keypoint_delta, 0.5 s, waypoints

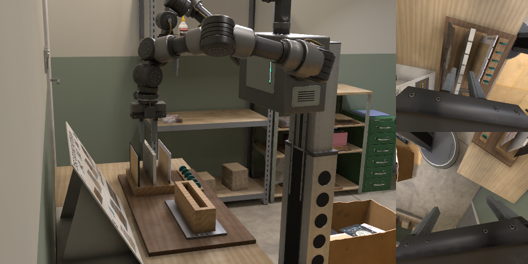R -122 242 1921, 0 100 0, -54 0 -84, 110. L -157 407 1550, 0 100 0, 96 0 28, 28. Base. Camera 578, 0 24 97, 100 -1 0

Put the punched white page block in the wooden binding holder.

R500500500 L501534500 B500500500
